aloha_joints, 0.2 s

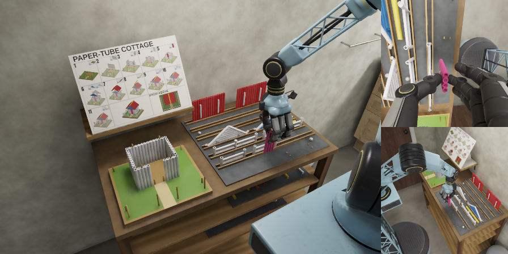R joints 59 47 50 121 -54 46 -148, 547 -179 153, -11 1 -99, -99 7 11, 7, tips 0 -17 175, 30 31 178, 0 14 177, -30 31 178. Torso joints 605. Base. Camera -77 489 870, 70 -35 -62, -47 -88 -3
[1.030, 0.823, 0.865, 2.115, -0.945, 0.801, -2.591, 0.05, 0.000, -0.017, 0.175, 0.030, 0.031, 0.178, 0.000, 0.014, 0.177, -0.030, 0.031, 0.178, 0.605, 0.000, 0.000, 0.000]

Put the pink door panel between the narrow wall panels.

[0.960, 0.809, 0.883, 2.164, -0.945, 0.780, -2.483, 0.00, 0.000, -0.012, 0.173, 0.030, 0.030, 0.178, 0.000, 0.009, 0.175, -0.030, 0.031, 0.178, 0.605, 0.000, 0.000, 0.000]
